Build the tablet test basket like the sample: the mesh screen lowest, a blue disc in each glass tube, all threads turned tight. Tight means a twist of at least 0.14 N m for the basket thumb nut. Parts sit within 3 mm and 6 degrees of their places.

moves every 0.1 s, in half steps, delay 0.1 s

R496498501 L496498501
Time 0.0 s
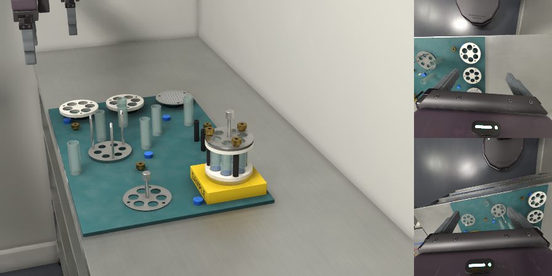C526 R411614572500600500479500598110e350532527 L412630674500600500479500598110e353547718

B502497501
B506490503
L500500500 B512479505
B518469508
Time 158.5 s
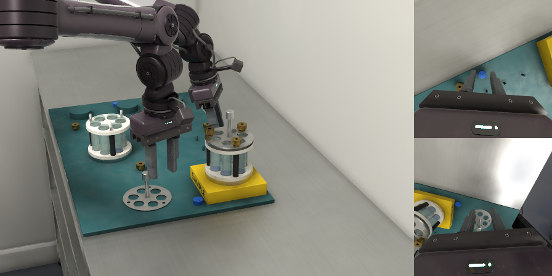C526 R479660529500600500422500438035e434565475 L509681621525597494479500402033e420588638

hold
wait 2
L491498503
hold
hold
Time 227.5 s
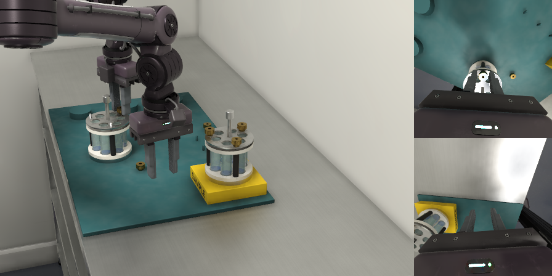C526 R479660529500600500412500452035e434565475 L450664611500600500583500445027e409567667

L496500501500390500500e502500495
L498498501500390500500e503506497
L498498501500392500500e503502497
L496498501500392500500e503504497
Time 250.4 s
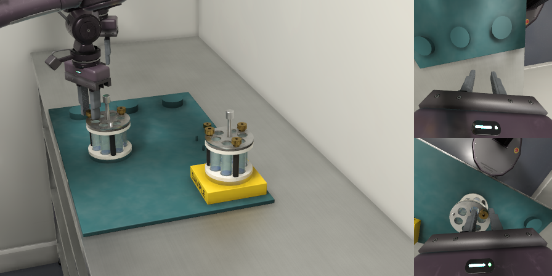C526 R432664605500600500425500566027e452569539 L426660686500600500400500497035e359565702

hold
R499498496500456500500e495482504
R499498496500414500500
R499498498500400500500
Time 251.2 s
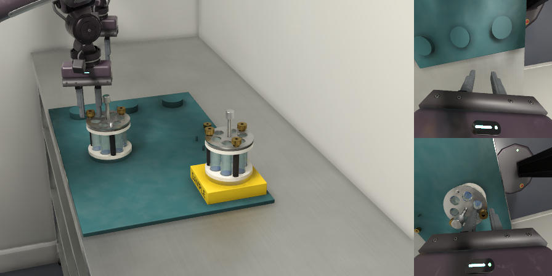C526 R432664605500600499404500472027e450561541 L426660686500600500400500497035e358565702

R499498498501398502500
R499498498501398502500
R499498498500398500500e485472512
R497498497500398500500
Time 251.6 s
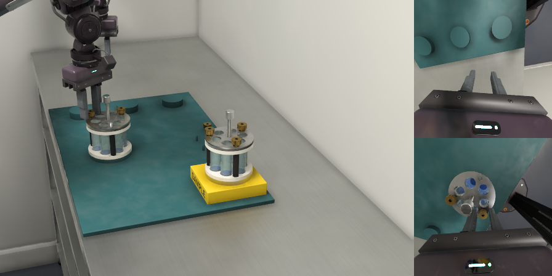C526 R432664605500600499451499413027e447554543 L426660686500600500400500497035e358565702

R499498496502398499500
R499500496500398500500e483472513
R499500496500398500500
R499498498501398502500
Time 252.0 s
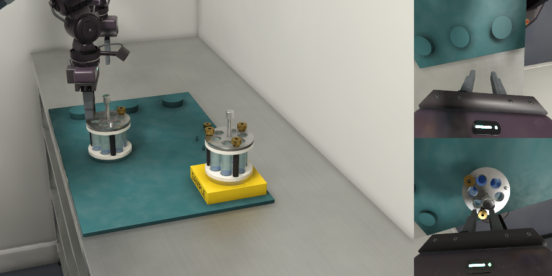C526 R432664605500600499526499403027e443548546 L426660686500600500400500497035e359565702

R499498498501398502500e478474515
R499498498500398500500
R497498497500398500500
R497498497500398500500
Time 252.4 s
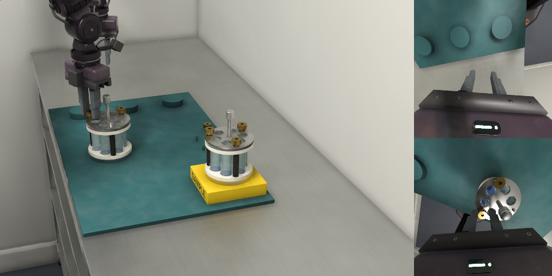C526 R432664605500600499586500450027e438543549 L426660686500600500400500497035e359565702

R499500498503398501500e473476519
R499500498501398502500
R499498496500398500500e489492510
R499498496500398500500e499500503
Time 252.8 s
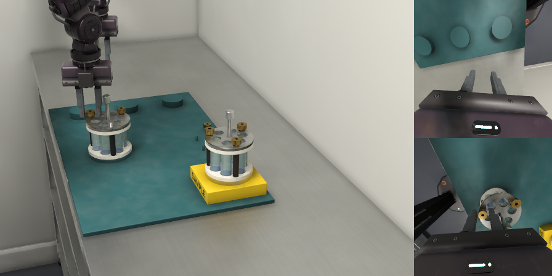C526 R432664605500600499597500525027e433538552 L426660686500600500400500497035e359565702

R499498496501398502500e502502499
R499498498501398502500e503504501
R497498499500404500500e501502504
R497500499500440500500
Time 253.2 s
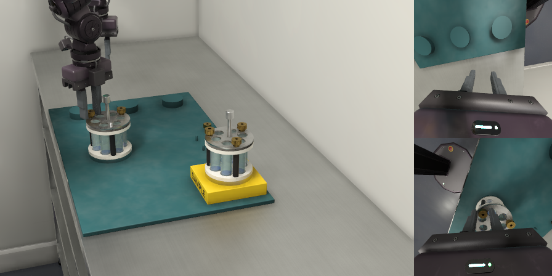C526 R432663605500600500560501580027e433538552 L426660686500600500400500497035e359565702

hold
hold
R499498496502500499472
hold
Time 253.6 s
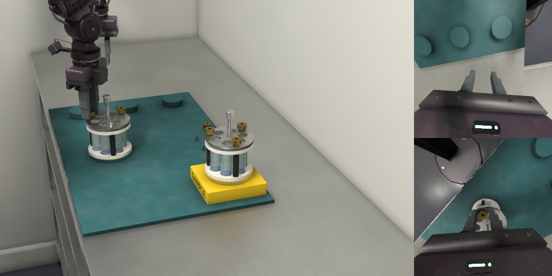C526 R432664605500600499537501593027e432538552 L426660686500600500400500497035e359565702

R499498496500500500500
hold
hold
hold
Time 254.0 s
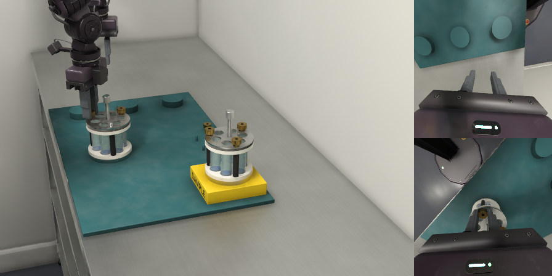C526 R432663605500600500537500593019e432538552 L426660686500600500400500497035e359565702

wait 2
R499500498500544500500
R499500498500586500500
R499500498500602500500
R499500498500604500500
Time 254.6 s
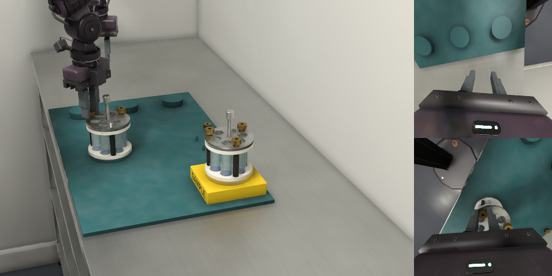C526 R432663605500600500564500577019e435540550 L426660686500600500400500497035e359565702

R499500498499602498500e522526490
R499500498499602498500
R499500498500602500500
R499500498500602500500
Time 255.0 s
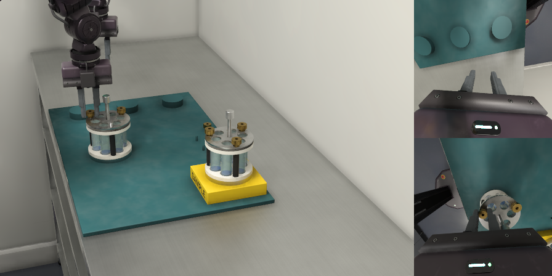C526 R432663605500600500600500510019e441546547 L426660686500600500400500497035e359565702

R499500498499602498500e517526494
R499500498499602498500
R499500498499602498500
R499500498499602498500e516526492
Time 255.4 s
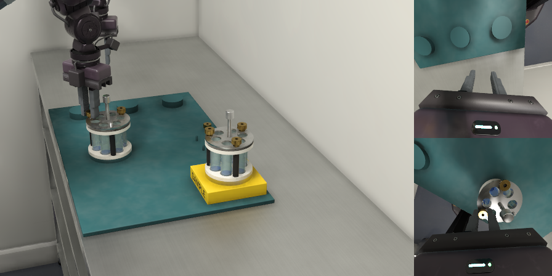C526 R432663605500600500571500430019e446554543 L426660686500600500400500497035e358565702

R499500498499602498500
R499500498499602498500
R499500498499602498500e511526496
R499500498499602498500
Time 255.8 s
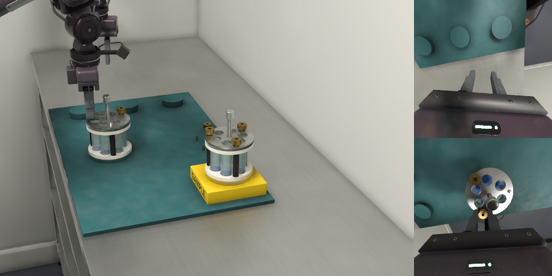C526 R432664605500600500502500400019e449560541 L426660686500600500400500497035e359565702

R499500498500602500500
R499500496500604500500e509528497
R499500496500602500500
R499500496500602500500e504520500
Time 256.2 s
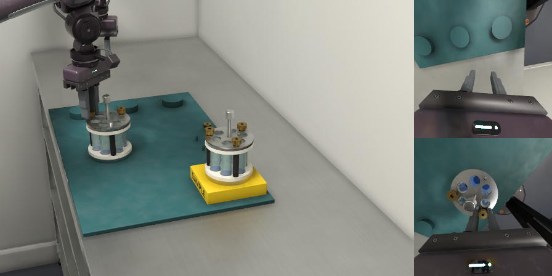C526 R432664605500600500431500428019e452565540 L426660686500600500400500497035e359565702

R499500496499602498500e500500504
R499500496499602498500
R499500496500602500500e498500505
R499500496500602500500e496492506
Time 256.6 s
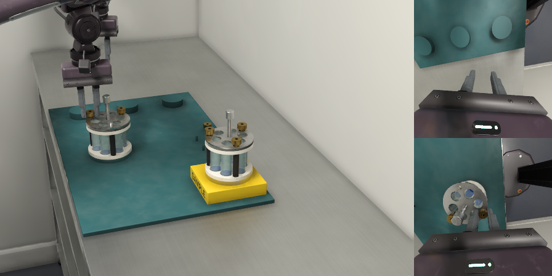C526 R432664605500600500401500487019e452567540 L426660686500600500400500497035e359565702

R499500496500604500500
R499500496500596500510
R499500496500558500508
R499500496500520500500
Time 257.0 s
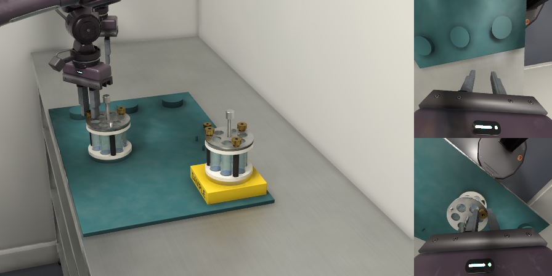C526 R432664605500600500422500563019e452569539 L426660686500600500400500497035e359565702

hold
hold
R499500498500500500500
hold
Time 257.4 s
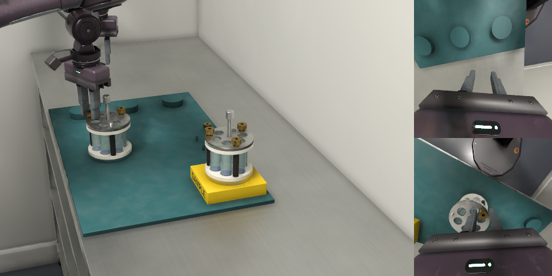C526 R432664605500600500425500566027e453569539 L426660686500600500400500497035e359565702

hold
R497498497
hold
hold
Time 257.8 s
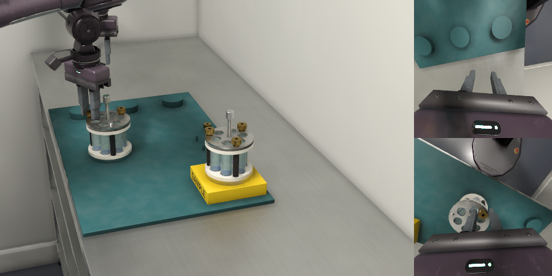C526 R432664605500600500425500566027e453569539 L426660686500600500400500497035e358565702

R499498498500456500500e496486506
R499498498500414500500
R499498498500400500500
R497500497500398500500e491474510
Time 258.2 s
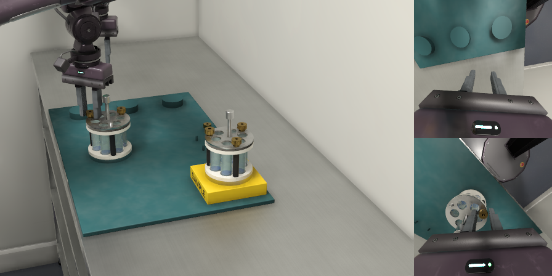C526 R432664605500600499402500521027e451566540 L426660686500600500400500497035e358565702

R499498496500398500500
R499498496500398500500
R497498497501398502500e488472509
R499498498501398502500
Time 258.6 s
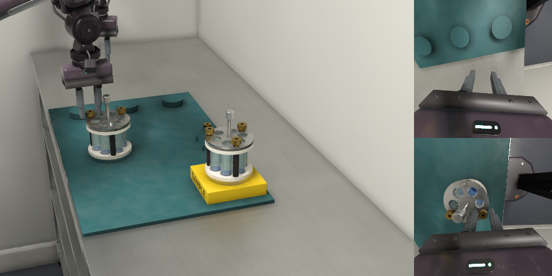C526 R432664605500600499411500454027e450561541 L426660686500600500400500497035e358565702

R499498498500398500500
R499500498502398499500e485474512
R499498496500398500500
R499498496500398500500
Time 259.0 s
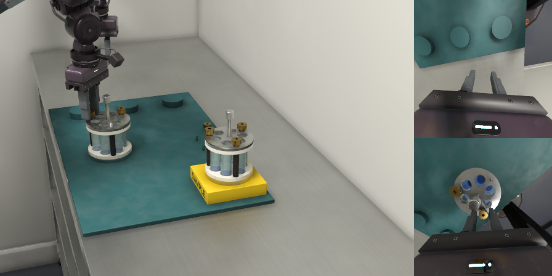C526 R432664605500600499478499402027e446553544 L426660686500600500400500497035e359565702

R499498496501398502500e483474513
R499498496501398502500
R499498498502398499500
R497500497500398500500e478476517
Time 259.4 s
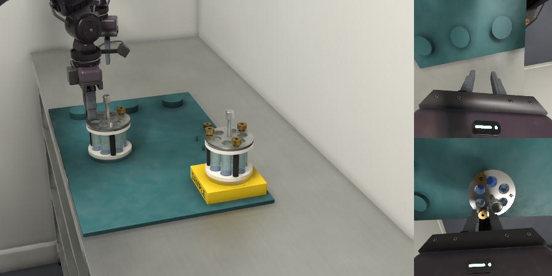C526 R432664605500600500544500410027e443548546 L426660686500600500400500497035e359565702

R497500497500398500500
R499498498500398500500
R499498498501398502500e475474518
R499498498501398502500
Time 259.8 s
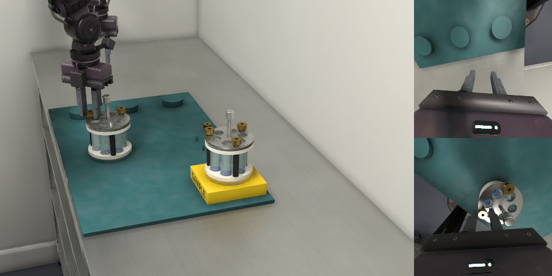C526 R432664605500600499595500467027e438543549 L426660686500600500400500497035e359565702

R499498496500398500500
R499498496500400500500e484490510
R499500496501400502500
R499500498501398502500e501502502
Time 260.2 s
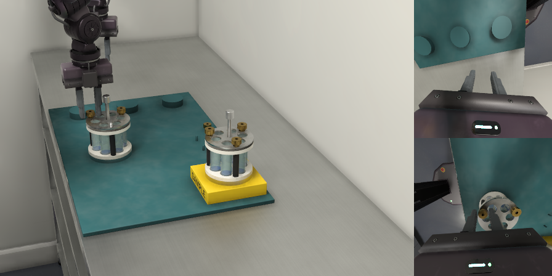C526 R432664605500600499591500542027e433538552 L426660686500600500400500497035e359565702

R499498498502396499500e504504500
R499498496500406500500e506504500
R497498497500440500500
hold
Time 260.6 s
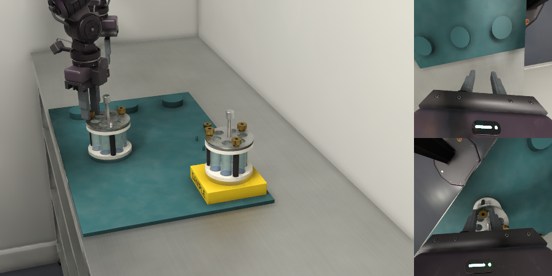C526 R432664605500600499541500591027e433538552 L426660686500600500400500497035e359565702

hold
R499500498500500500473
hold
hold
hold
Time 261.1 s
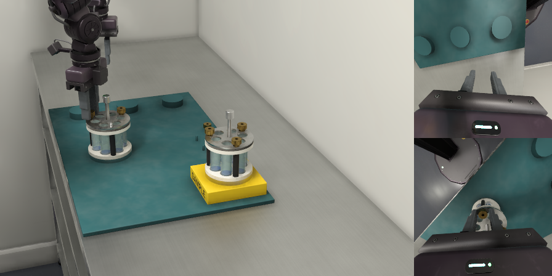C526 R432664605500600500537500593023e433538552 L426660686500600500400500497035e359565702

hold
hold
R499498496500544500500
R499498496500588500500
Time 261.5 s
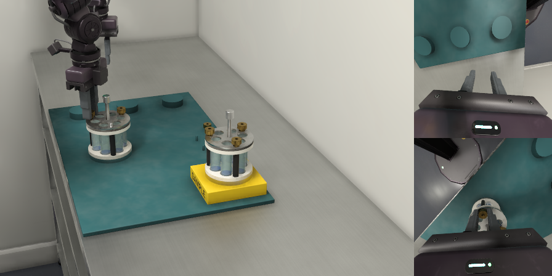C526 R432664605500600499548500587019e434539552 L426660686500600500400500497035e359565702

R499498496500602500500
R499498496500602500500
R499498498500602500500
R499498498499602498500e522526490
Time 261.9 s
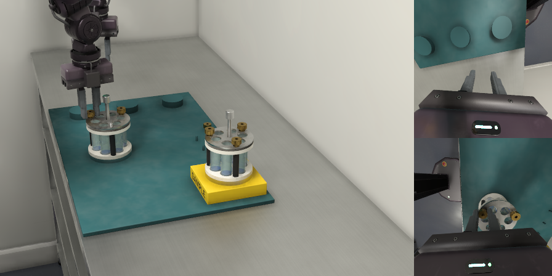C526 R432664605500600500596501528019e440545547 L426660686500600500400500497035e359565702

R499498498499602498500
R499498498499602498500
R499498498501602497500e517526489
R499498498501602497500
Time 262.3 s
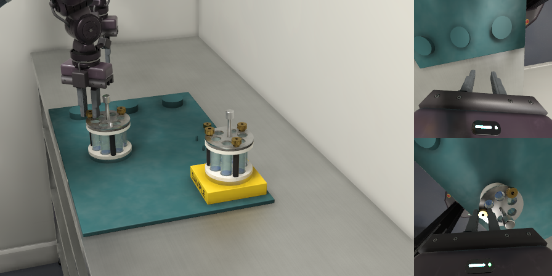C526 R432664605500600500592500462019e444550545 L426660686500600500400500497035e359565702

R499498498499602498500
R499498498500602500500e514526493
R499500498499602498500
R499500498499602498500
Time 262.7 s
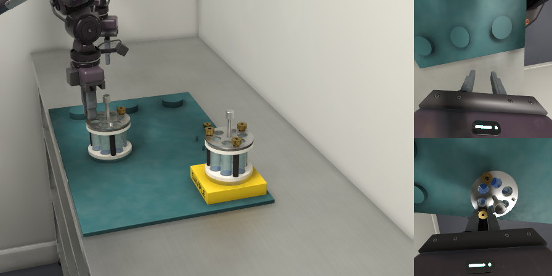C526 R432664605500600500530500405019e448557542 L426660686500600500400500497035e358565702

R499500498500602500500
R499500496500602500500e511524494
R499500496500602500500
R499500496500602500500
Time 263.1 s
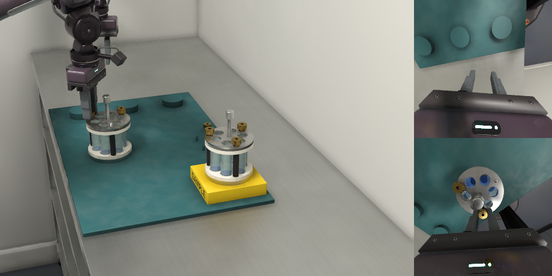C526 R432664605500600500464500407019e450561541 L426660686500600500400500497035e359565702

R499500496499602498500
R499500496499602498500e504516500
R499500496500602500500e499498503
R499500496500602500500
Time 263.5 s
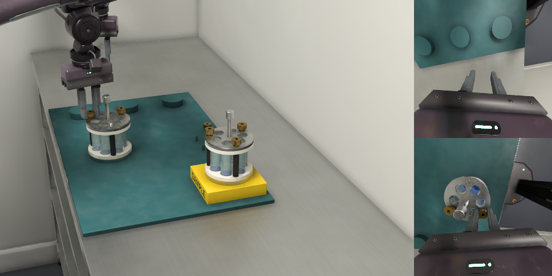C526 R432664605500600500409500459019e452567540 L426660686500600500400500497035e359565702

R499500496500602500500e497494503
R499500496500602500500
R499500496499604498500e503510501
R499500496499596498510
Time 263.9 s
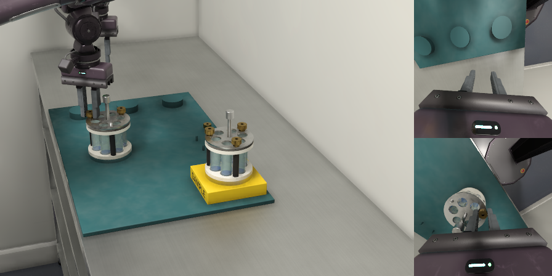C526 R432664605500600500406500535019e452566540 L426660686500600500400500497035e358565702

R499500496500560500508
hold
hold
hold
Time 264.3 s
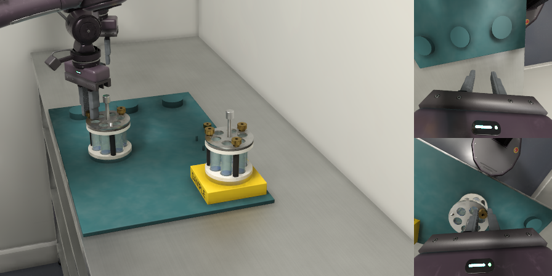C526 R432664605500600500425500566030e453569539 L426660686500600500400500497035e358565702

hold
hold
hold
R497498499500458500500
R499498496500414500500e493478509
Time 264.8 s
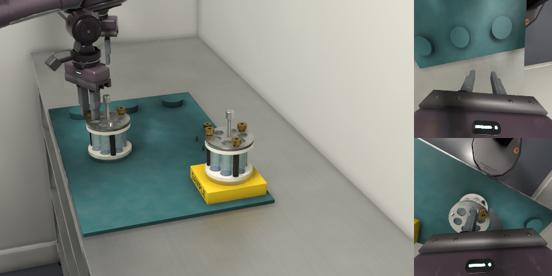C526 R432664605500600500425500566027e452569539 L426660686500600500400500497035e358565702

R499498496500398500500
R499498496500398500500
R499498498500398500500e492476507
R499498498500398500500
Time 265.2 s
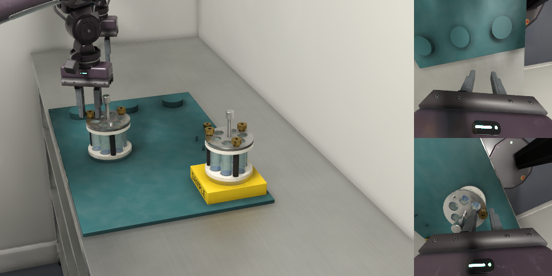C526 R432664605500600499400500502027e451564540 L426660686500600500400500497035e358565702

R497498497500398500500e488470509
R497498497501398502500
R499500496501398502500
R499500498502398499500e485472512
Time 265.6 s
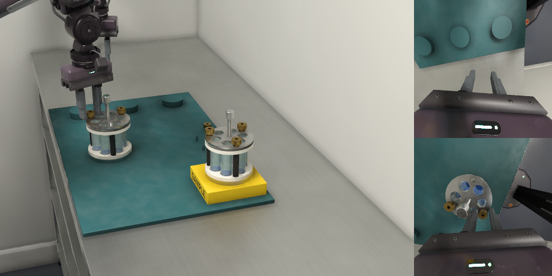C526 R432664605500600499435499424027e448557542 L426660686500600500400500497035e358565702

R499498498502398499500
R499498496500398500500
R499498496500398500500e482474515
R499498498500398500500
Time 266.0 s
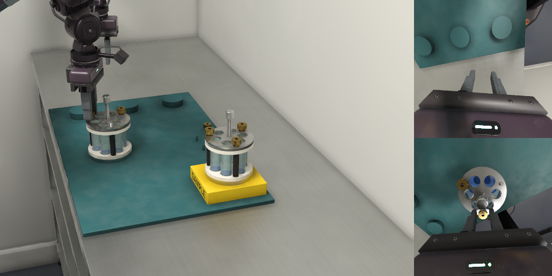C526 R432664605500600500497500400027e445552544 L426660686500600500400500497035e358565702

R499498496500398500500
R499500496500398500500e478474515
R497498497501398502500
R499498498501398502500
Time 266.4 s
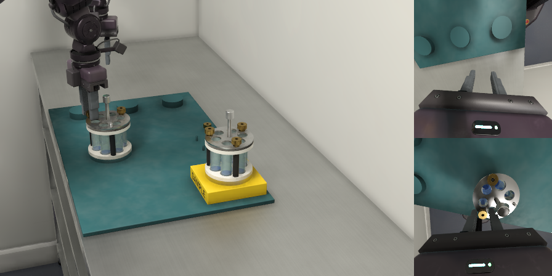C526 R432664605500600500568500426027e441546547 L426660686500600500400500497035e359565702

R499498498500398500500e475476520
R499498498502398499500
R497498497500398500500
R499500496500398500500
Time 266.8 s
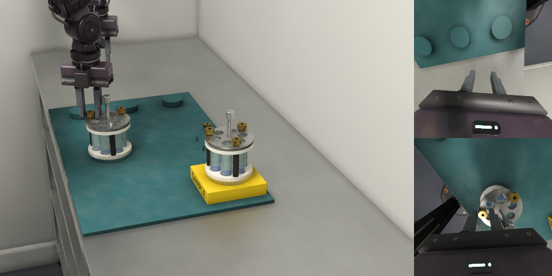C526 R432664605500600500600500495027e435540551 L426660686500600500400500497035e359565702

R499500496501398502500e491494510
R499498498501398502500e506506500
R499498498500398500500e504506500
R499500496500404500500e503504501
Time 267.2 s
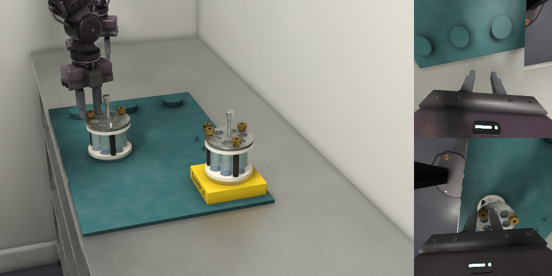C526 R432664605500600500568500574027e433538552 L426660686500600500400500497035e359565702

R499498496500440500500
R497498499
hold
R499500498500500500472
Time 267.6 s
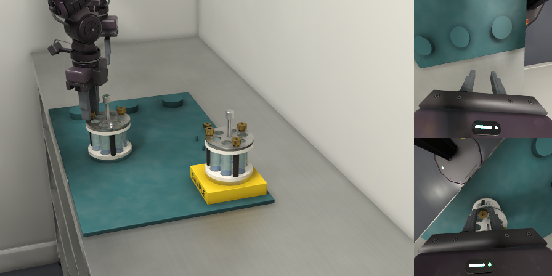C526 R432664605500600499537500593027e433538552 L426660686500600500400500497035e359565702

R499500496
hold
hold
hold
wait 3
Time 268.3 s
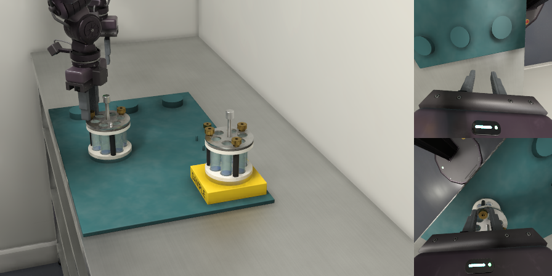C526 R432664605500600499537501593027e433538552 L426660686500600500400500497035e359565702

hold
hold
hold
hold
R499498496500544500500
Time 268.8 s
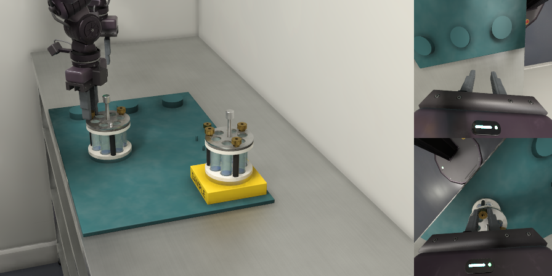C526 R432664605500600499537500593019e433538552 L426660686500600500400500497035e359565702

R499498496500586500500
R499498498502602499500
R499498498502602499500
R499498498500602500500
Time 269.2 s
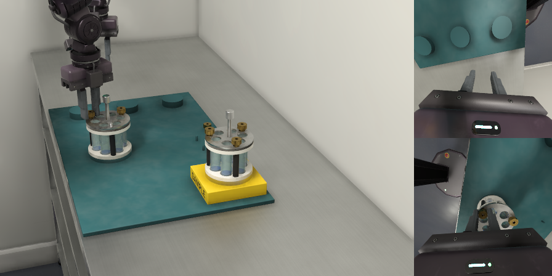C526 R432664605500600500584500555019e437542549 L426660686500600500400500497035e359565702

R499498498500602500500
R499498498499602498500e520526491
R499498496499602498500
R499498496499602498500
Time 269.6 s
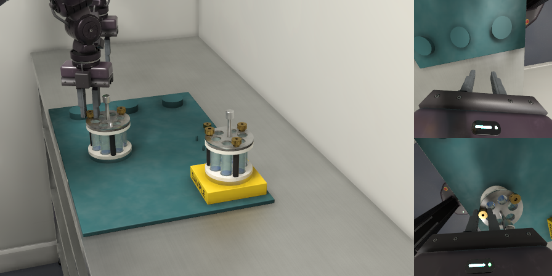C526 R432664605500600499598500480019e443548546 L426660686500600500400500497035e358565702

R499498496499602498500e516526492
R499498498499602498500
R499500498499602498500
R499500498499602498500e514526493
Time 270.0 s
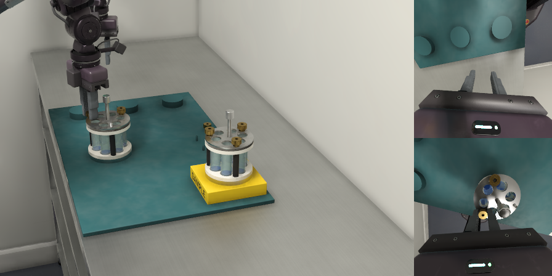C526 R432664605500600500556500417019e447554543 L426660686500600500400500497035e358565702

R499500498499602498500
R499500496499602498500
R499500496499602498500e509524497
R499500496499602498500
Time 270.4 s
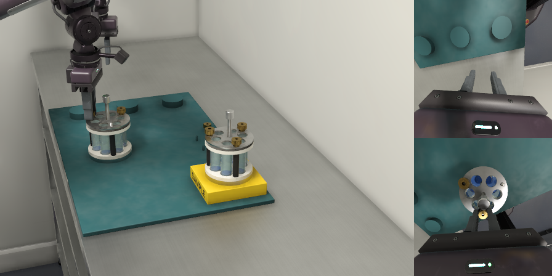C526 R432664605500600500482500402019e450561541 L426660686500600500400500497035e359565702

R499500496499602498500
R499500496500602500500
R499500496500602500500e501508502
R499500496500604500500e497492503
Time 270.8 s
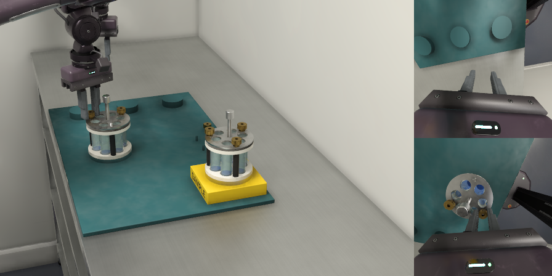C526 R432664605500600500418500442019e452567540 L426660686500600500400500497035e359565702

R499500496500604500500
R499500496500602500500e500502504
R499500496500602500500
R499500496499602498500e503512501
